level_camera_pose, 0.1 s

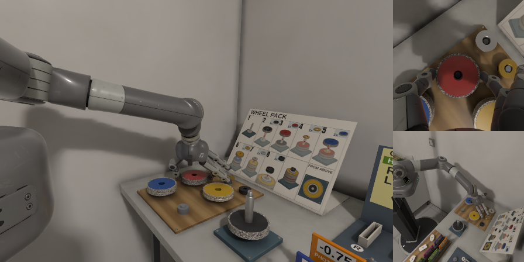R -6 338 779, 6 90 44, 99 -2 -10, 99, tips 0 -63 176, 30 125 157, 0 60 178, -30 124 157. Base. Camera 374, 0 21 98, 100 -1 0
R499585445506590544599498490099t500500500i500500500m500500500r500500500 B500500500

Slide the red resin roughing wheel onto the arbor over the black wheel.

R499585445507590544599498490080t500511500i500497503m500482499r500498502
